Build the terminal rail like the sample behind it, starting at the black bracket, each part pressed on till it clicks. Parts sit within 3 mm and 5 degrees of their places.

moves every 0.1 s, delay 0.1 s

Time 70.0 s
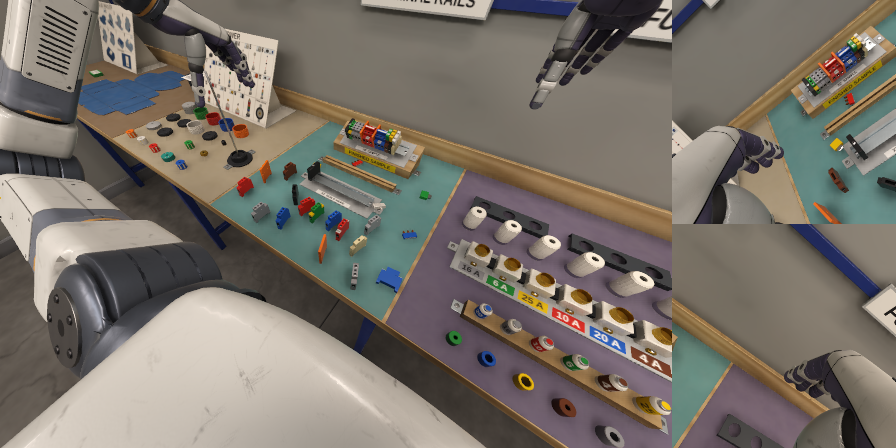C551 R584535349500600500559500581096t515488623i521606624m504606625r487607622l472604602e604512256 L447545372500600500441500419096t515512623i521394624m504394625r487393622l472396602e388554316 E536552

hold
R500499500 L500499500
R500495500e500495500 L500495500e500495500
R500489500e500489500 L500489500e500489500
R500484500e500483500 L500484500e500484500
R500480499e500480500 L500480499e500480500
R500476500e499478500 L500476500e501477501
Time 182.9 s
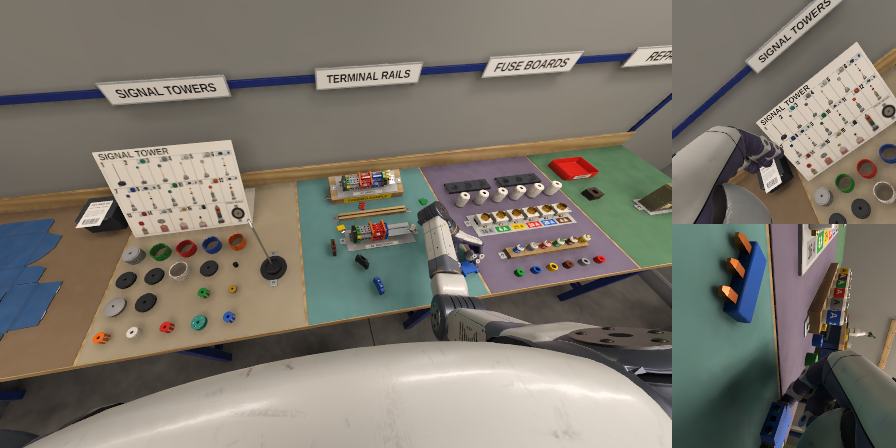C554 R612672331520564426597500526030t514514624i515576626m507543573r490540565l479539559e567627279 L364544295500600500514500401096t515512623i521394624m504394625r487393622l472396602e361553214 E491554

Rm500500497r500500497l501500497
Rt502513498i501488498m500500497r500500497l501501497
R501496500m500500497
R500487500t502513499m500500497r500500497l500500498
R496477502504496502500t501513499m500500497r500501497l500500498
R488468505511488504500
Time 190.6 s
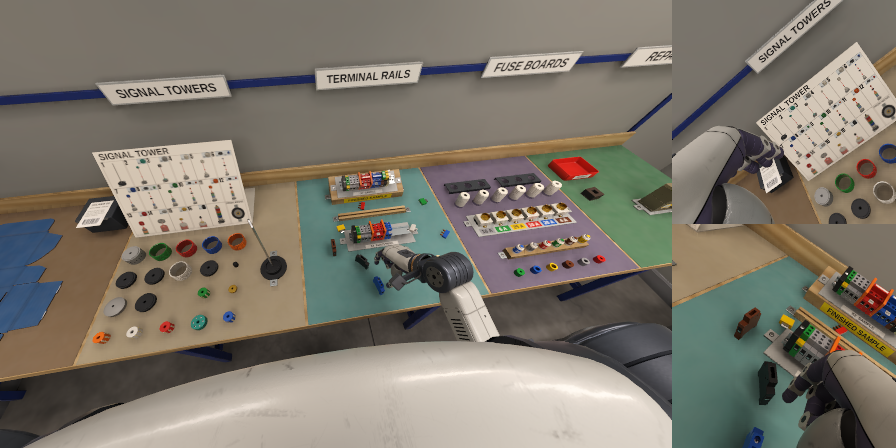C554 R536654315481598493463499593040t515509625i515584626m507543574r490540566l479539559e583626221 L364544295500600500514500401096t515512623i521394624m504394625r487393622l472396602e361553214 E491554

hold
hold
hold
R500513501499499500500
R499524501
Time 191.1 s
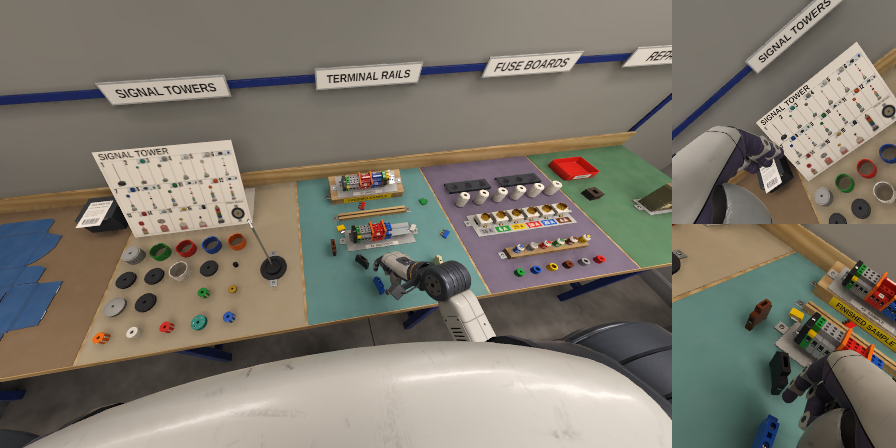C554 R535658314481598492463500593040t515509625i515584626m507543574r490540566l479539559e583626220 L364544295500600500514500401096t515512623i521394624m504394625r487393622l472396602e361553214 E491554

R500524500500500500500
R500517500
R500509500
hold
R500500500
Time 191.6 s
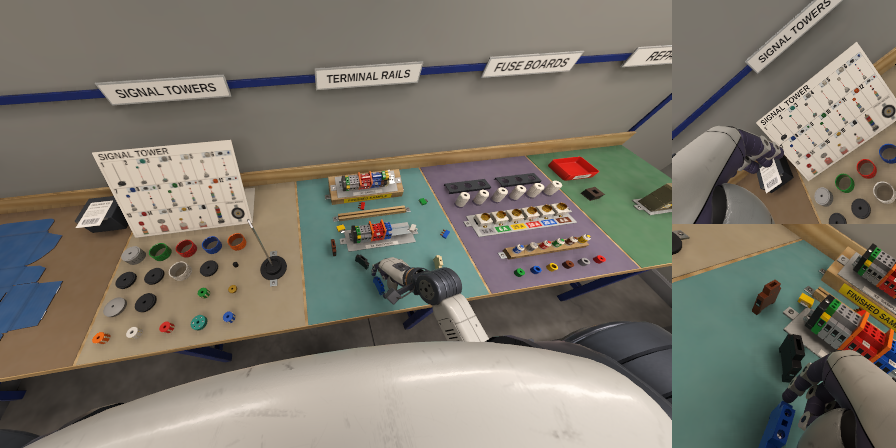C554 R535666313481598492463500593040t515509625i515584626m507543574r490540566l479539559e582625218 L364544295500600500514500401096t515512623i521394624m504394625r487393622l472396602e361553213 E491554

hold
Rt500504500i500496500
hold
Ri500495500
Rt500503500i500495500
Rt500503500i500495500
Rt500503500i500494500
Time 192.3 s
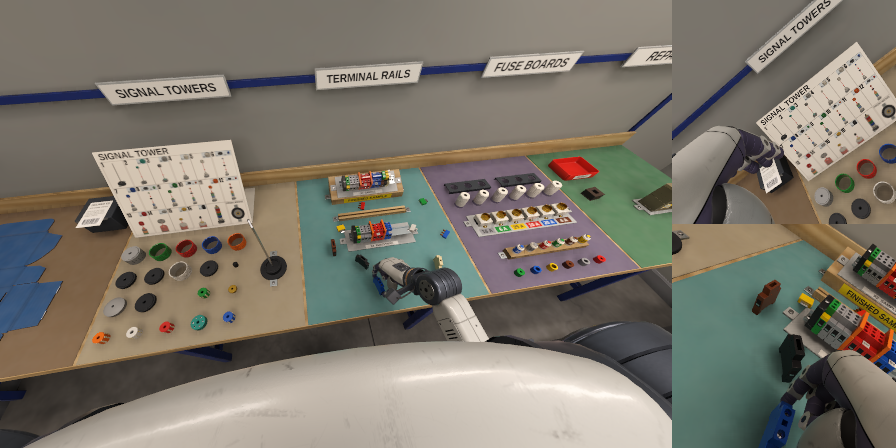C554 R535666313481598492463500593031t514514625i515577626m507543574r490540566l479539559e582625218 L364544295500600500514500401096t515512623i521394624m504394625r487393622l472396602e361553214 E491554

Rt501499500i501499500
Rt501504499i501495499
Rt501509499i501491499m500500497r500500497l500500498
Rt501513498i501489498
Rt500512499m500500497r500500497l501500497
Rt500513499i501488498m500500497r500500497
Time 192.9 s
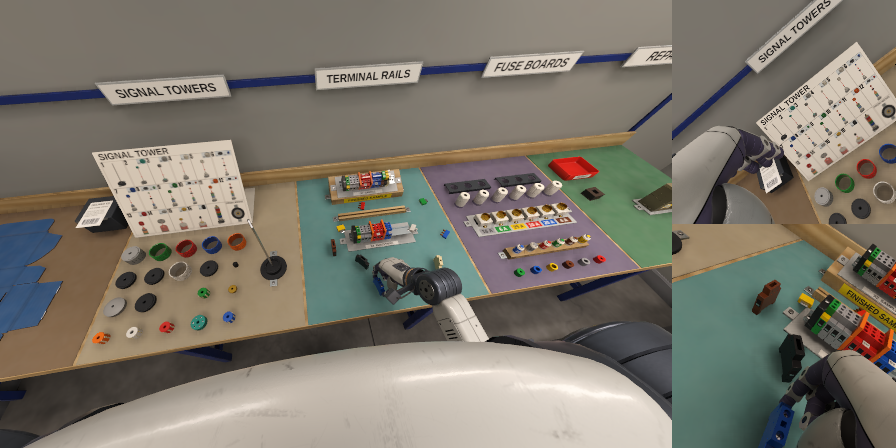C554 R535666313481598492463500593029t515515624i515575625m507543571r490540563l479539557e582625218 L364544295500600500514500401096t515512623i521394624m504394625r487393622l472396602e361553213 E491554

R500499500m500500497l501501498
R500493500m500500497r500500497l500500498
R500484501e498501502
R503472507500501500500t501513498m500500497r500501497l500500498
R507464516500503500500
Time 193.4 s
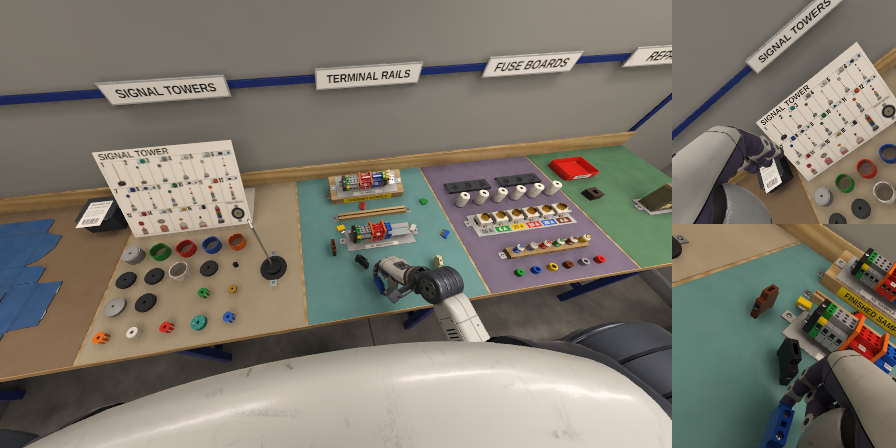C554 R536659315481598492463500593029t515515625i515575625m507543567r490540559l479540554e582626220 L364544295500600500514500401096t515512623i521394624m504394625r487393622l472396602e361553214 E491554

R513464530500504500500
R517468543499505500500t501512498m500501498r500501498l500501498
R521475552499506500500
R522483554500506500500
R522490555500507500500m500501499r499501499l500501499e498501550
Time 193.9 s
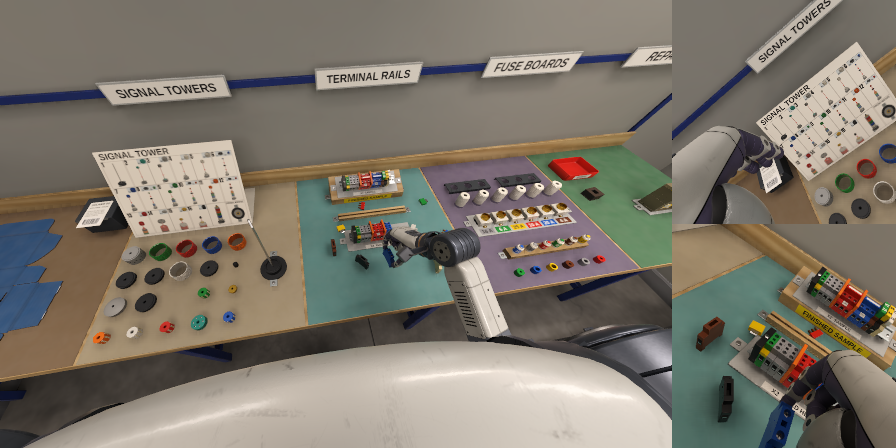C554 R544645334480598493471501596030t515515624i515575625m507544564r490542557l478541551e585629245 L364544295500600500514500401096t515512623i521394624m504394625r487393622l472396602e361553213 E491554

R522495556500507500500
R520504555501507500500
R517514551501507499500
R507526532501505499500
R498533511
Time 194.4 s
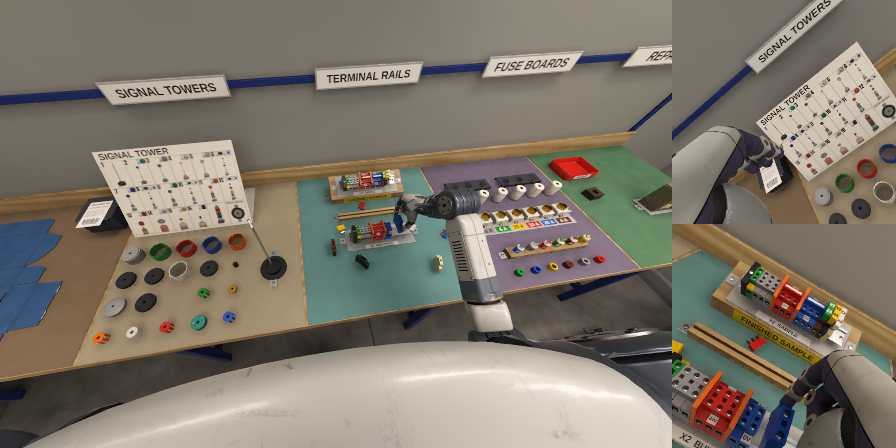C554 R554649363480598496484501599030t515515624i515575625m507545563r489542556l478542551e582628265 L364544295500600500514500401096t515512623i521394624m504394625r487393622l472396602e361553213 E491554

R494530500501501500500
R495521498
R497511499500500500500
hold
hold
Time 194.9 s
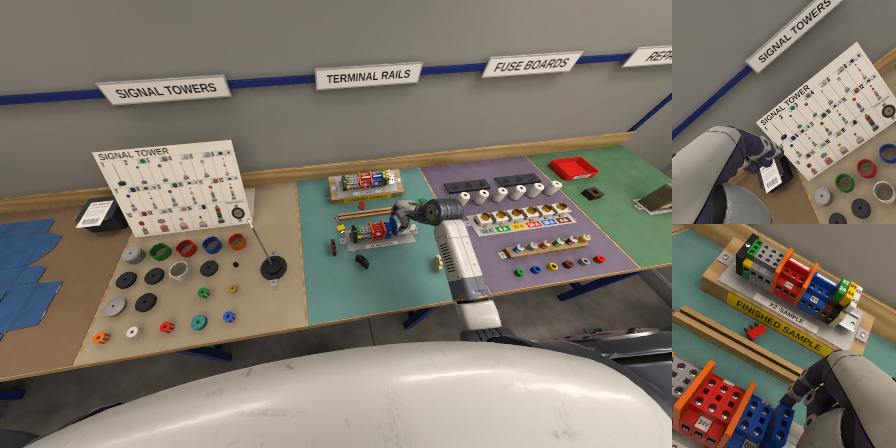C554 R553658364480598496484501599030t515515624i515575625m507545563r489542556l478542551e580629263 L364544295500600500514500401096t515512623i521394624m504394625r487393622l472396602e361553214 E491554

hold
R498506499501499501500
R497511499
R498509499500499501500
hold
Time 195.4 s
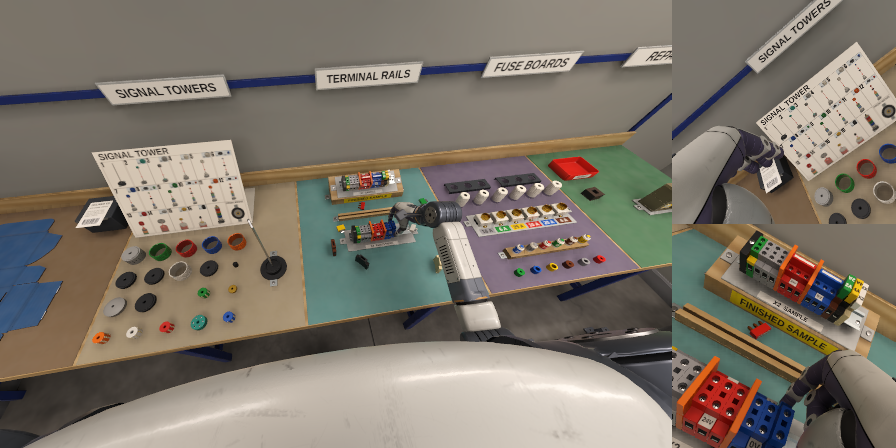C554 R552661363479598497483500599030t515515624i515575625m507545563r489542556l478542551e580629262 L364544295500600500514500401096t515512623i521394624m504394625r487393622l472396602e361553214 E491554

R500501500
hold
Rt501509499i501490499
Rt500503500i500497500
Rt500499500i500501500
